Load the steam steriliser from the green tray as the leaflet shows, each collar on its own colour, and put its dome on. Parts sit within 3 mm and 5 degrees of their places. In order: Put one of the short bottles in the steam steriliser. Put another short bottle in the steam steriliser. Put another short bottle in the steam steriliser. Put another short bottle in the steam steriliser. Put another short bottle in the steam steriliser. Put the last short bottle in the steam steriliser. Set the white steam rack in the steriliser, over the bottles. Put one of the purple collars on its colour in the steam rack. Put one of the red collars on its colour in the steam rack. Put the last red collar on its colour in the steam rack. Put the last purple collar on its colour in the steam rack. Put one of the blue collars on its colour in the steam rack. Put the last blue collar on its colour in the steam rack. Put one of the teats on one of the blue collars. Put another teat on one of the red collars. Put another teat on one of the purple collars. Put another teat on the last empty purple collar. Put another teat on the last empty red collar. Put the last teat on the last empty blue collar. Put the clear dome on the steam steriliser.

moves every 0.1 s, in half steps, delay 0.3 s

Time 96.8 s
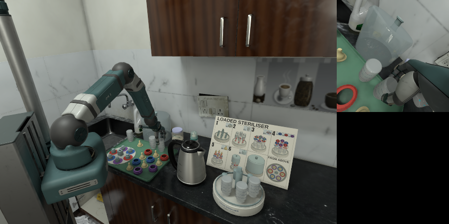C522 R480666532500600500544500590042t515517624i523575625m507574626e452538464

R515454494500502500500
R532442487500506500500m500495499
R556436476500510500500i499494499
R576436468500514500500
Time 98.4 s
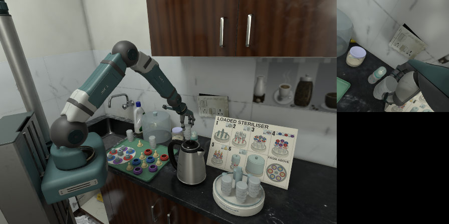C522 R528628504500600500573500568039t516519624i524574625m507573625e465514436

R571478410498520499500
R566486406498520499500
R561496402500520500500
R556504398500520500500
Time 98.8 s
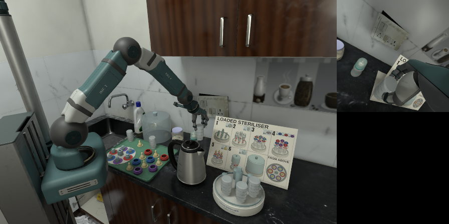C522 R546622485500600500583500555039t516519624i524574625m507573625e469512428

R549514396500520500500
R541522393498520499500
R530534394498518499500
R521544397498518499500
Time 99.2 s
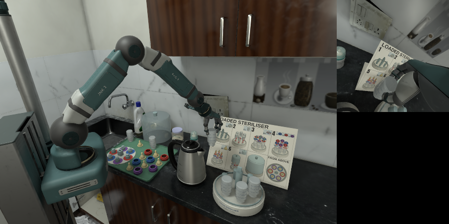C522 R556622467500600500590500544039t516519624i524574625m507573625e473512420

R513550409501516498500
R505550426501514498500t500510499m500496500
R500540449500508500500
R498528468498504499500
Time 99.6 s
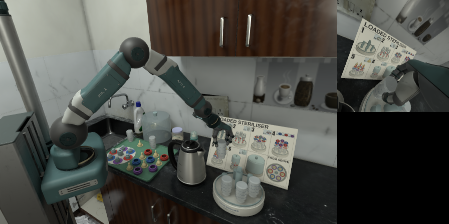C522 R562631444500600500595500531039t516519624i524574625m507573625e478514413

R499516483
R500506494
hold
hold
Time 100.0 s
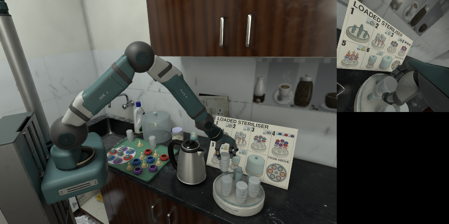C522 R562637437500600500596500527039t516519624i524574625m507573626e481516411

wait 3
R500502500502504501500
R501504498504506501500
R503508497
R503516499502504501500
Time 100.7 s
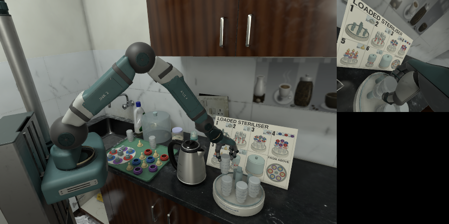C522 R562637437500600500596500527039t516519624i524574625m507573626e481517411

R500528500
R500538500
R500544500
R500544500
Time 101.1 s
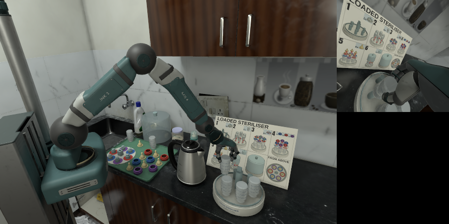C522 R562640436500600502597500523039t516519624i524574625m507573626e483519411

R500540500
R500534500
R500526500
R500518500
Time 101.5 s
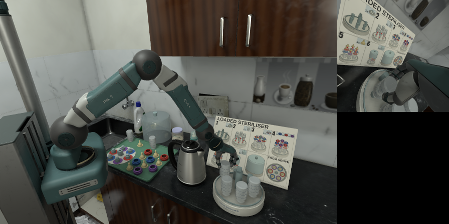C522 R562649436499600502597500523039t516519624i524574625m507573626e487525412

R498510499
hold
hold
hold
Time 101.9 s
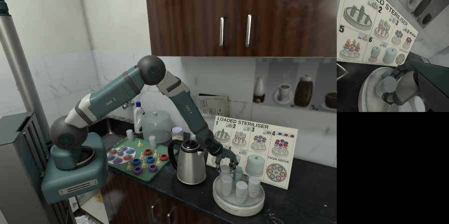C522 R562654437499600502597500523039t516519624i524574625m507573626e489528412

hold
Rt500505499i500497499m500498499
R500498500t500501500i500499500m500499500
Rt500498500i500502500m500502500
Rt500496500i500504500m500505500
Rt500494500i500507500m500509500
Ri500506500m500507500
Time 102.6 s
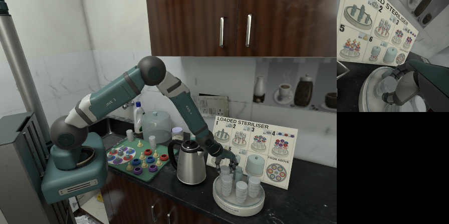C522 R562654436500600502597500523041t515518624i524575625m507573626e489528412

Rt500497500i500503500
R500498500m500501500
R500488500
R500474500m500499500
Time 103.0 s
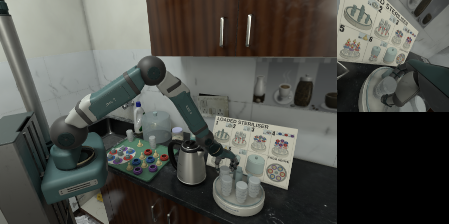C522 R562654436500600502597500523054t515513624i524581625m507582626e489528412

R498452499
R497432501t500499500i500501500m500501500
R489414509502500501500
R473404519502498501500
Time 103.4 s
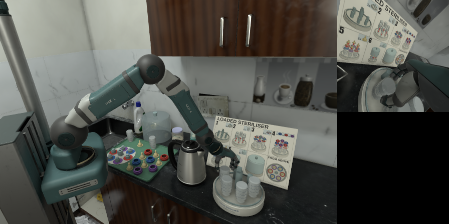C522 R562650436500600502597500523054t515512624i524581625m507582626e486524412

R456410532504496501500t500499500
R439426545504494501500
R428448559506492502500
R421462567506490502500
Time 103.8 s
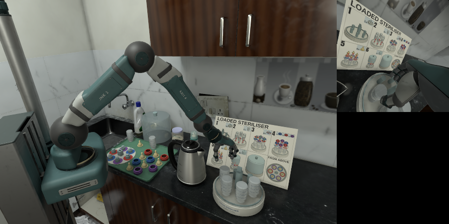C522 R557630440500600504597499524056t515511624i524582625m507583626e475510411

R420476573508490502500
R419486575508490502500
R418494576510490503500
R417500580510490503500
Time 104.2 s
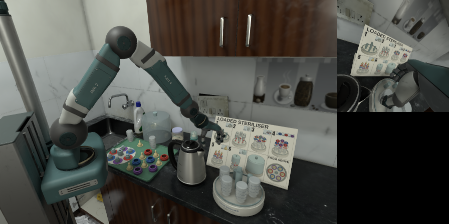C522 R541621453499600508595498531056t515511624i524582625m507583626e464502414

R418504583511490504500
R420508583511490504500
R423512582511490504500
R423516582511490506500
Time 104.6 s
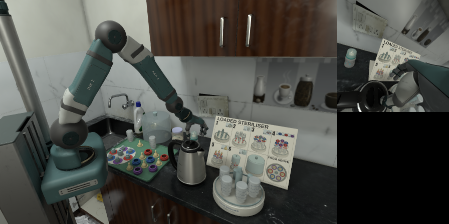C522 R524621469497599515593498537056t515511624i524582625m507583626e457499419

R422518584511490506500
R424520585511490506500
R426524585510490508500
R428528584508490507500
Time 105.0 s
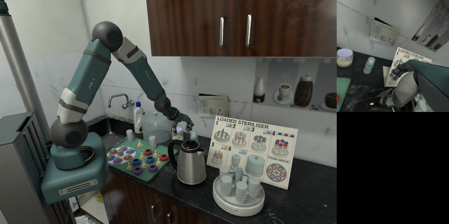C522 R509623486492597522590497544056t515511624i524582625m507583626e453500426

R428532584509488505500
R430534585509488505500
R431538583508490507500
R435542584508490507500
